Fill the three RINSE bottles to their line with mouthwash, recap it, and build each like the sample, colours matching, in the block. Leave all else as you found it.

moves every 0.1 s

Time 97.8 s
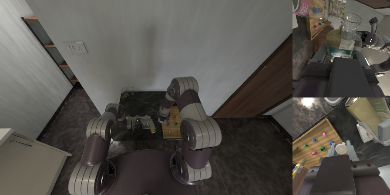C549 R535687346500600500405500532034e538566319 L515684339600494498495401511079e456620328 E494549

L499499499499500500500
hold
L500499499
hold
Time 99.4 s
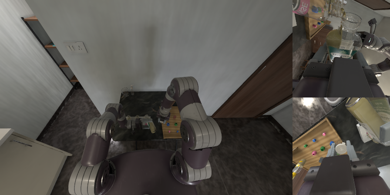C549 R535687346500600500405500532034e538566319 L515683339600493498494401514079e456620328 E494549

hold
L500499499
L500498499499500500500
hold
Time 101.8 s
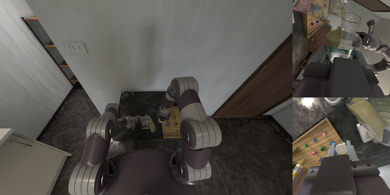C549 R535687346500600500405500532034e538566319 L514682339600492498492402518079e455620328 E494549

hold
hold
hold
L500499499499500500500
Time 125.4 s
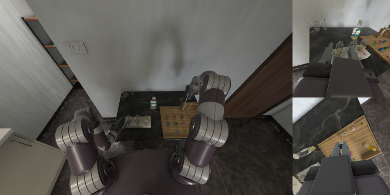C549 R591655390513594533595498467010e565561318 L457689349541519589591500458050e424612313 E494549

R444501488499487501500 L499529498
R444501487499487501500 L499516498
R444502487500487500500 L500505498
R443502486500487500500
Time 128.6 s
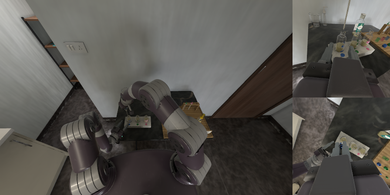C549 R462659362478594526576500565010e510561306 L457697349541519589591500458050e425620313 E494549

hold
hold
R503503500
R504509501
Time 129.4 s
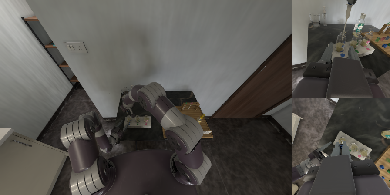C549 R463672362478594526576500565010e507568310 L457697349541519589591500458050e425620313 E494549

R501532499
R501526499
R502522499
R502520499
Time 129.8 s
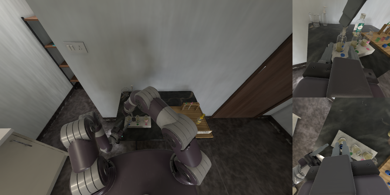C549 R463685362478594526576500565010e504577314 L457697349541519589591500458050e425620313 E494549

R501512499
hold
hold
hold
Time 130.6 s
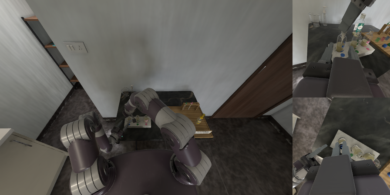C549 R463688362478594526576500565010e503579314 L457697349541519589591500458050e425620313 E494549

hold
hold
hold
hold
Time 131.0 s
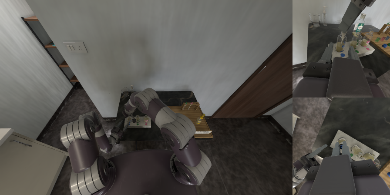C549 R463688362478594526576500565010e503579314 L457697349541519589591500458050e425620313 E494549

R500499500
R500500500
hold
R501500499
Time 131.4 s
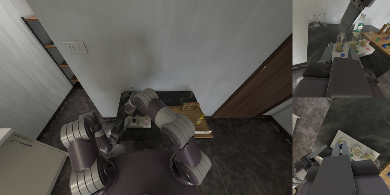C549 R463688363478594526576500565010e503579315 L457697349541519589591500458050e425620313 E494549

hold
R501500499500500500523
hold
R500499500
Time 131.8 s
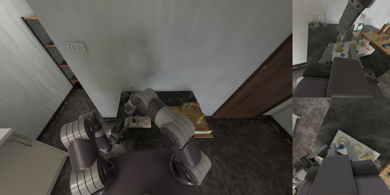C549 R463689363478594526576500565033e503580315 L457697349541519589591500458050e425620313 E494549

hold
R501496499
R501483499
R503471499500500500514
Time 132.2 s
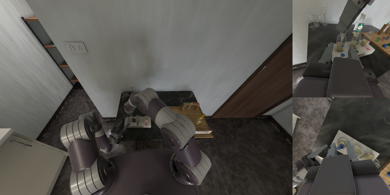C549 R462686363478594526576500565033e504578314 L457697349541519589591500458050e425620312 E494549

R513471498499502500500
R525479497498505499500
R539494496496508498500
R549507496495510497500
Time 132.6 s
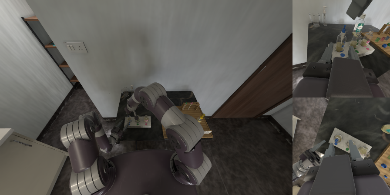C549 R472678362480595525580501560047e510569312 L457697349541519589591500458050e425620313 E494549

R553512496495511496500
R554513495495511496500
R554512495495511497500
R555513495495512497500
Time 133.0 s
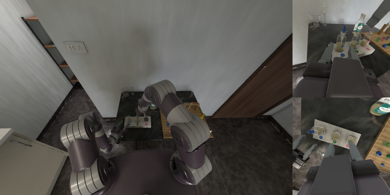C549 R495683360488597520589501546047e519568316 L457697349541519589591500458050e425620313 E494549

R554513495495512497500
R554514494495512497500
R554515495495513497500
R554516495495514497500
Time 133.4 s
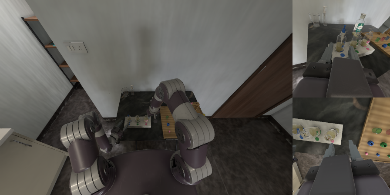C549 R517689358495599514596501529047e529570320 L457697349541519589591500458050e425620313 E494549

R553516494495515498500
R553516494494516498500
R553516494494516498500
R552517494495515499500
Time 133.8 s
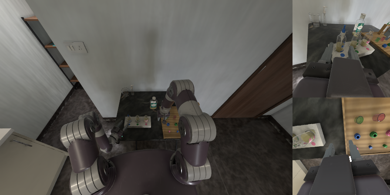C549 R539696356499600506600501506047e542575325 L457697349541519589591500458050e425620313 E494549

R548519495495514499500
R542522495496513499500
R526525496497508499500
R511526498
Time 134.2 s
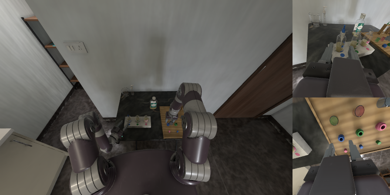C549 R555706354499600500599501489047e553583330 L457697349541519589591500458050e424620312 E494549

R503517499
hold
hold
hold
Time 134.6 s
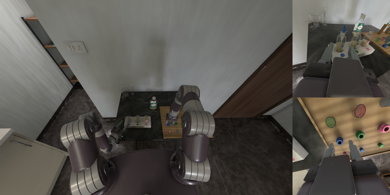C549 R556710354500600500599500488047e554587331 L457697349541519589591500458050e425620312 E494549

hold
hold
hold
hold
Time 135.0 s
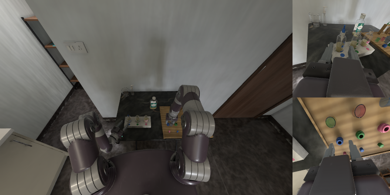C549 R556710354500600500599500488047e554587331 L457697349541519589591500458050e425620312 E494549

R499500499
hold
hold
hold
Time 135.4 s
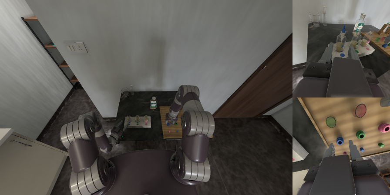C549 R556710354500600500599500488047e553587331 L457697349541519589591500458050e425620312 E494549

R498508500 L505501509
R496518501501499500500 L510502519
R497521501 L513503524
R498518500500499500460 L513503525
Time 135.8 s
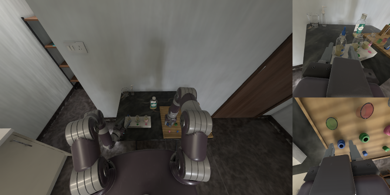C549 R555717354500600500599500489047e553593333 L460698356541519589591500458050e431620316 E494549

R499510499500500500460 L511503522
R500502499501500500467 L509502517
L505501510
hold
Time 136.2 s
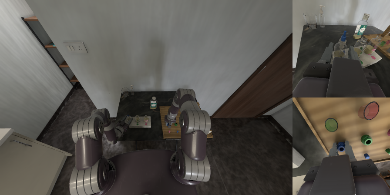C549 R555719355500600501599500490025e553595334 L464700364541519589591500458050e438621319 E494549

hold
L500499499500500500460
L500499499500500500460
L500499499500500500461
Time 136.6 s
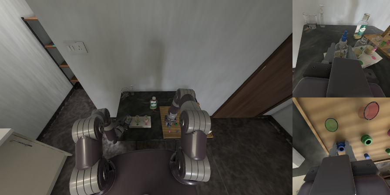C549 R555719355500600500599500490025e553595334 L464700364541519589591500458039e438621319 E494549

hold
hold
hold
hold
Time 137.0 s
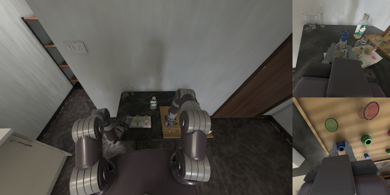C549 R555719354500600500599500490025e553595334 L464700364541519589591500458039e438621319 E494549

hold
hold
hold
R500488499
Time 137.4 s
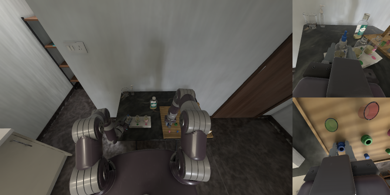C549 R555719354500600500599500490025e553595334 L464700364541519589591500458039e438621319 E494549

R498475499500499500500
R490466500499492500500
R480464500499484500500
R468468501500474500500
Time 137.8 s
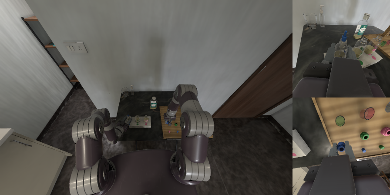C549 R551707355500600501600500502025e549584330 L464700364541519589591501458039e438621319 E494549

R459473503500466500500
R455475503499462500500
R454476503499462500500
R453476502500462501500
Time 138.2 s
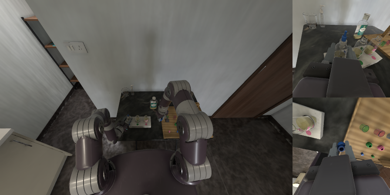C549 R532696356501600501585499552025e536576326 L464700364541519589591500458039e438621319 E494549

R453476502500462501500
R453478502499462500500 L501499499
R453480503499462500500
R452482503500463501500
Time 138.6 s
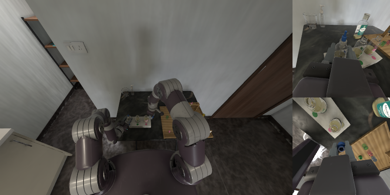C549 R512687358501600500544499590025e525571322 L464700364541519589591500458039e438621319 E494549

R451483503500463501500
R451485503500463500500
R451486503500463500500
R450486503500463501500
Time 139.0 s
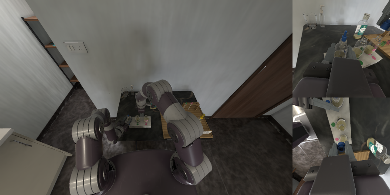C549 R491680360501600500490500600025e514572319 L464700364541519589591500458039e438621319 E494549

R450487503500463501500
R451487502500463501500
R453489502501464501500
R463500502501472501500
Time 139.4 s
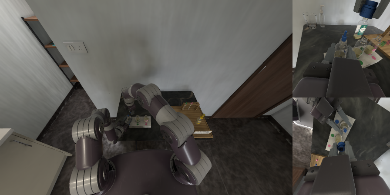C549 R470675361501600500439500580025e504576317 L464700364541519589591500458039e438621319 E494549

R475513501500481501500
R487522500500490501500
R497525500
R501516500 L501499499500500500500
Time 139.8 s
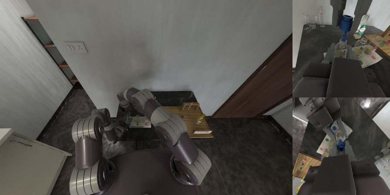C549 R463683362500600500426500567025e499585319 L464700364541519589591500458039e439621319 E494549

hold
hold
hold
hold
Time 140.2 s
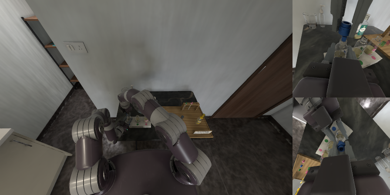C549 R463685362500600500426500567025e499586319 L464700364541519589591500458039e438621319 E494549

hold
hold
hold
hold
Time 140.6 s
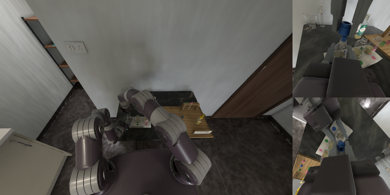C549 R463685362500600500426500567025e499586319 L464700364541519589591500458039e438621319 E494549

R502499499
hold
hold
hold
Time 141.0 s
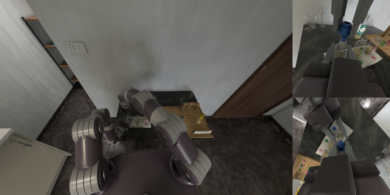C549 R463685362500600500426500567025e499586319 L464700364541519589591500458039e438621319 E494549

R502501497
R502504495
R502505497
R501505499
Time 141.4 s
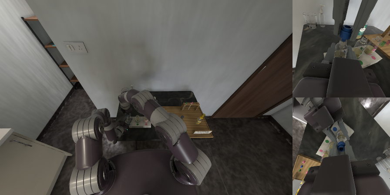C549 R464687361500600500426500567025e499586319 L464700364541519589591500458039e438621319 E494549

R501504499
R501503499
hold
hold
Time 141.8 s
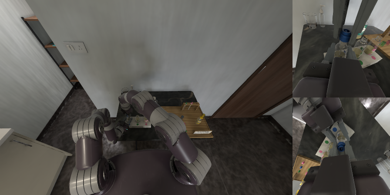C549 R464688361500600500426500567025e499588319 L464700363541519589591500458039e438621319 E494549

hold
hold
hold
hold
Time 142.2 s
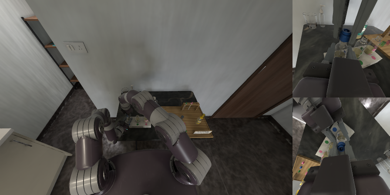C549 R464688361500600500426500567025e499588319 L464700364541519589591500458039e438621319 E494549

hold
R500499499
R500500500
R500501500
